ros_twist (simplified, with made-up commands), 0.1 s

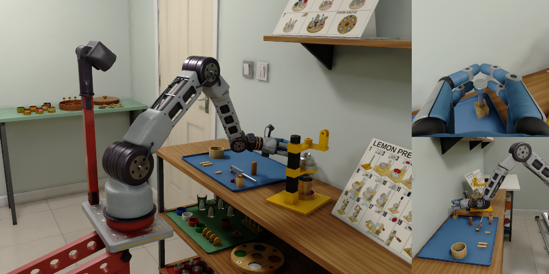R 1067 63 949, 92 -35 -17, -35 -93 0, 0, tips 18 -7 146, 18 7 146, -18 20 147, -18 -20 146. Base. Camera -102 -1180 1449, 49 83 -26, 86 -50 1

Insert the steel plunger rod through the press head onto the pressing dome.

twist: {linear: {x: -0.019, y: -0.032, z: 0.112}, angular: {x: 0.00, y: 0.00, z: -0.09}}
gripper: {position: 0.000}
thumb: {thumb_x: 0.000, thumb_y: 0.000, thumb_z: 0.000}
index: {index_x: 0.000, index_y: 0.000, index_z: 0.000}
middle: {middle_x: 0.000, middle_y: 0.000, middle_z: 0.000}
ring: {ring_x: 0.000, ring_y: 0.000, ring_z: 0.000}
cmd_vel: {linear: {x: 0.000, y: 0.000}, angular: {z: 0.00}}
